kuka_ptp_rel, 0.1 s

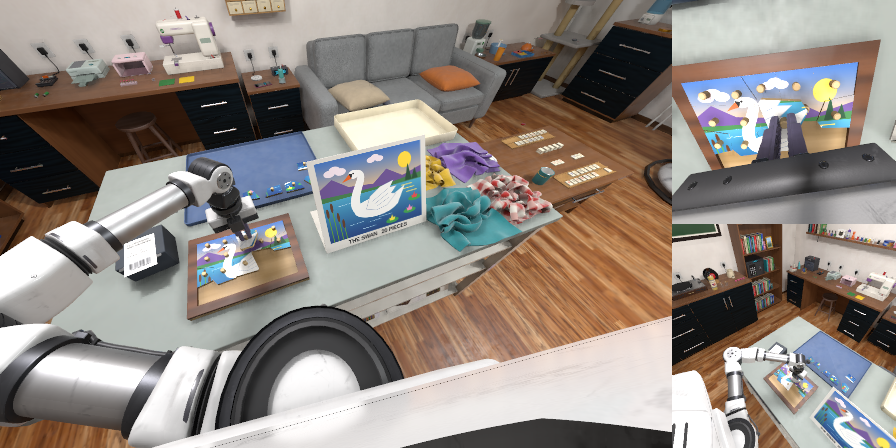R joints -79 100 98 116 85 78 -51, 655 166 74, 1 1 -100, 26 -96 -1, 10. Torso joints 629. Base. Camera 242 -16 612, 59 -13 -80, -21 -98 0

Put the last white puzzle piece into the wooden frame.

PTP_REL {A1 -1.10, A2 0.51, A3 -0.19, A4 3.58, A5 0.31, A6 -0.54, A7 -3.32}
GRIP(0.0)
